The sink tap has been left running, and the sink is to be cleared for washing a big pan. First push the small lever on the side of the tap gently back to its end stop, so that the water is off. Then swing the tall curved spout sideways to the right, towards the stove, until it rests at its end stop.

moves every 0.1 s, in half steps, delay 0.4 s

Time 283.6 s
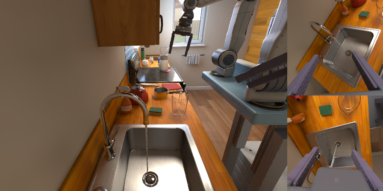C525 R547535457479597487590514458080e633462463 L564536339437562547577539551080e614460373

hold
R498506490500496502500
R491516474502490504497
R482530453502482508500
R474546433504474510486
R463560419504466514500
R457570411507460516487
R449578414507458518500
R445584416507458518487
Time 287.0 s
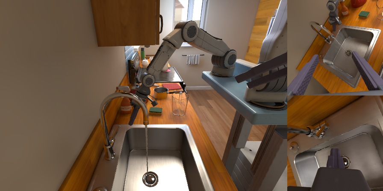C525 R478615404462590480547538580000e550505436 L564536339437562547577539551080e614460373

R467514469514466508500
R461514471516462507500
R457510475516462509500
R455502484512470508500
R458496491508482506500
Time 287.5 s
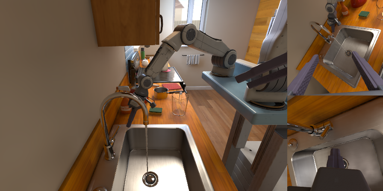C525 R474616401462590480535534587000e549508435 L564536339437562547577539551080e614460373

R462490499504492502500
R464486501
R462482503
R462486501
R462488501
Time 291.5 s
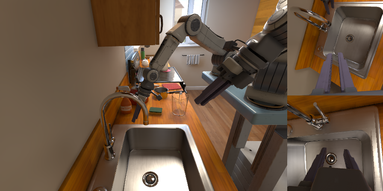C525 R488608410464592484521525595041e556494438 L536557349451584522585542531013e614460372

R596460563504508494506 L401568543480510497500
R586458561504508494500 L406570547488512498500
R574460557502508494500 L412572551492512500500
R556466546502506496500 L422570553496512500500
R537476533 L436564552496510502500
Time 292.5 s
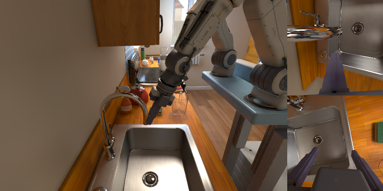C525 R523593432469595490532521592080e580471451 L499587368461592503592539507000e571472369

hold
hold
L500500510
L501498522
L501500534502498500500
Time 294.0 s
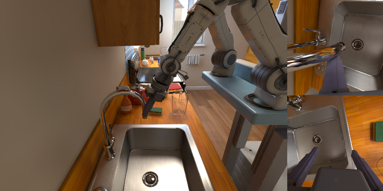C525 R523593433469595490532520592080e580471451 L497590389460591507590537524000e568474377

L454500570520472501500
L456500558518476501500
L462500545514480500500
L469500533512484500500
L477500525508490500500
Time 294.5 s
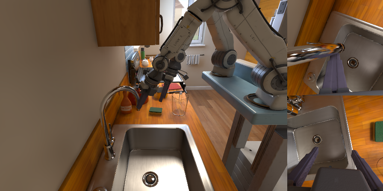C525 R523593433469595490532520592080e580471451 L489590407458590513582531549000e564478385

hold
L494500506502498502500
hold
hold
hold
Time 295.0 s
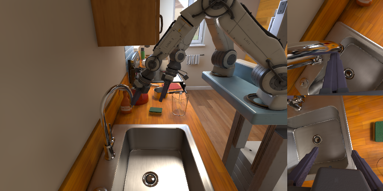C525 R523593433469595490532520592080e580471451 L482590415457589516575526561000e560483389

hold
L498498502
L494498504
L492500506
L490500508
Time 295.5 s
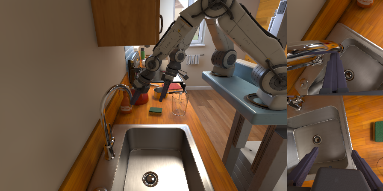C525 R523593433469595490532520592080e580471451 L481590416456588516574526562000e560483389

L490500506
L490500506
L490500506
L490500506
L488500508
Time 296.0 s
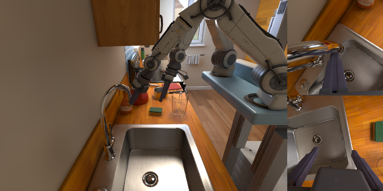C525 R523593433469595490532520592080e580471451 L480590417456588516574526562000e559484390

L500500500
hold
hold
hold
hold
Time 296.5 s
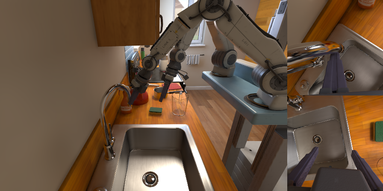C525 R523593432469595490532520592080e580471451 L479590417457589515574526562000e558485390

L502500502
L508498498
L522498489498502498500
L541494473494504496510
L560486456492506496507
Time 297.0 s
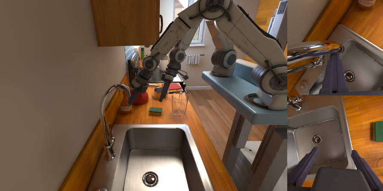C525 R523593433469595490532520592080e580471451 L479590417456588516574526562000e558484390

L578478441490506496530
L588468429488508496500
L587462425488508494540
L580460429488508494528
L568464440490508494515
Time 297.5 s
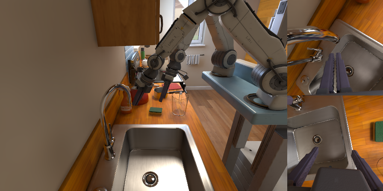C525 R523593433469595490532520592080e580471451 L487589412458589514576527559009e562481388

L551472456492506496500
L533482471494504496500
hold
hold
hold
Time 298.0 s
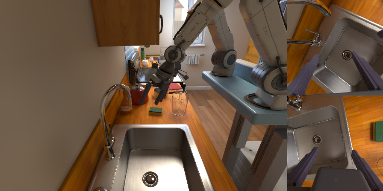C525 R523593433469595490532520592080e580471451 L504581397461592509580529552080e577470380

hold
hold
hold
hold
hold
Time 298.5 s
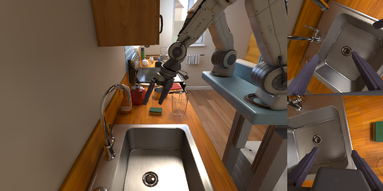C525 R523593433469595490532520592080e580471451 L507579395462592507581529551080e581467379

hold
hold
hold
hold
hold
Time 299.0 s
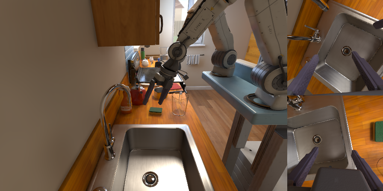C525 R523593433469595490532520592080e580471451 L507579395462592507581529551080e581467379

hold
hold
hold
hold
hold
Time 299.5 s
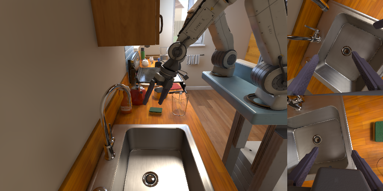C525 R523593433469595490532520592080e580471451 L507579395462592507581529551080e581467379

hold
hold
hold
hold
hold
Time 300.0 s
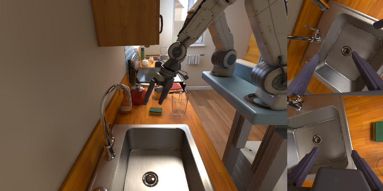C525 R523593433469595490532520592080e580471451 L507579395462592507581529551080e581467379

done
